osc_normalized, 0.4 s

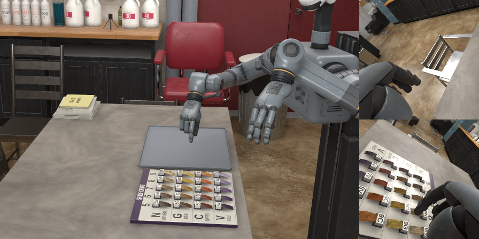R 477 -133 913, 1 5 -100, 57 82 4, 37, tips 17 10 124, 27 83 125, 6 44 75, -13 40 66. L 434 442 1153, 0 0 -100, -71 -70 0, 96, tips 17 13 122, 29 -106 123, 6 -107 125, -18 -107 121. Base. Camera 944 1599 1633, -22 -91 -34, -97 22 2

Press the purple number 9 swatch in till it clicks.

[0.026, -0.225, 0.084, 0.000, 0.000, 0.000, 0.23, 0.000, 0.000, 0.000, 0.000, 0.000, 0.000, 0.000, 0.000, 0.000, 0.000, 0.000, 0.000, 0.000, 0.000, 0.000, 0.000, 0.000, 0.000, -1.00, 0.000, 0.000, 0.000, 0.000, 0.000, 0.000, 0.000, 0.000, 0.000, 0.000, 0.000, 0.000, 0.000, 0.000, 0.000]
